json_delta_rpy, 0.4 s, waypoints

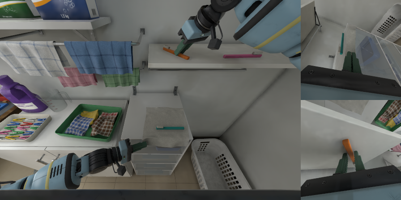R 604 -125 1259, 50 31 -81, -54 84 0, 20. L 370 33 882, 42 -88 -23, -22 15 -96, 2. Base. Head 0 43. Camera 152 0 1397, 73 0 -68, 0 -100 0

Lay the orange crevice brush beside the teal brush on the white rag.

{"right": {"position": {"x": -0.1, "y": 0.0, "z": 0.3}, "grip": 0.00}, "left": {"position": {"x": 0.5, "y": 0.1, "z": 0.1}, "rotation": {"roll": 0.0, "pitch": -0.5, "yaw": 0.1}, "grip": 0.00}, "base": {"forward": -0.3, "left": 0.4, "turn_left": 0.0}, "head": {"pan": -0.1, "tilt": 0.0}}
